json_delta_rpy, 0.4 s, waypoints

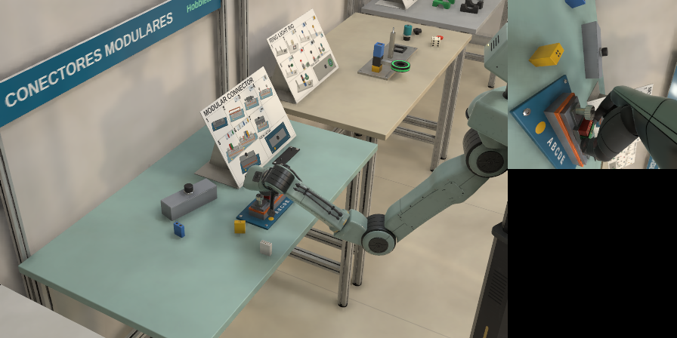R 643 313 72, 31 -65 -70, 90 43 1, 17, tips 20 29 149, 20 77 150, 8 54 76, -13 52 67. Base. Camera -816 1360 1335, 69 -47 -55, -57 -82 -1

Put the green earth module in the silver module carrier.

{"arm": {"position": {"x": 0.6, "y": -0.3, "z": -1.2}, "grip": 0.16, "thumb": {"thumb_x": 0.0, "thumb_y": -1.2, "thumb_z": 0.1}, "index": {"index_x": 0.0, "index_y": 1.1, "index_z": 0.1}, "middle": {"middle_x": 0.0, "middle_y": 0.0, "middle_z": -0.1}, "ring": {"ring_x": 0.0, "ring_y": 0.1, "ring_z": 0.0}}}
